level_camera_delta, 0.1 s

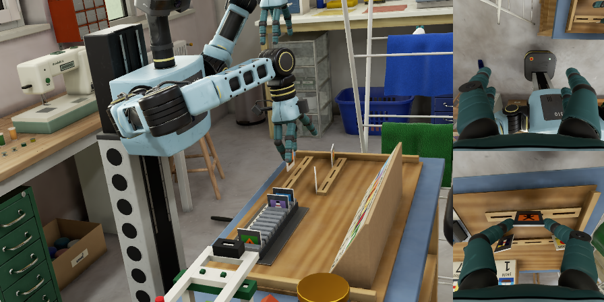R 113 480 1253, 13 99 -6, 46 0 89, 42, tips 19 -29 131, 19 30 131, -19 92 115, -19 -92 115. L 116 250 1585, 0 100 0, -41 0 -91, 112, tips 19 66 131, 19 -66 131, -19 -66 131, -19 66 131. Base. Camera 560, -4 35 94, 99 12 0

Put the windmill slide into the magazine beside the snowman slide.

R496459482500484500485t500507499i500488498m500499501r500501501 L500500500500500500500 B500500500
